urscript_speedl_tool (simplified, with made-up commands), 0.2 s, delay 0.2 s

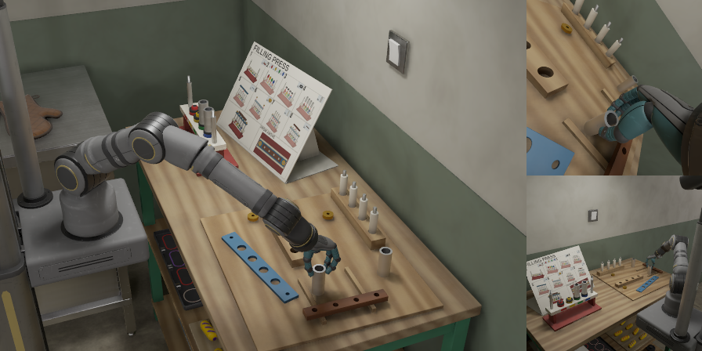R 127 1010 1186, 0 100 0, 90 0 44, 26, tips 13 18 105, 18 57 106, 4 56 106. Base. Camera 1085, 0 54 84, 100 0 0

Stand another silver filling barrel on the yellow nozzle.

speedl(in_tool([0.009, -0.002, -0.029, 0.00, 0.00, 0.00]), a=5)
rq_move(225)
set_thumb([0.000, 0.000, 0.000])
set_index([0.000, 0.000, 0.000])
set_middle([0.000, -0.008, -0.003])
set_base([0.000, 0.000, 0.00])
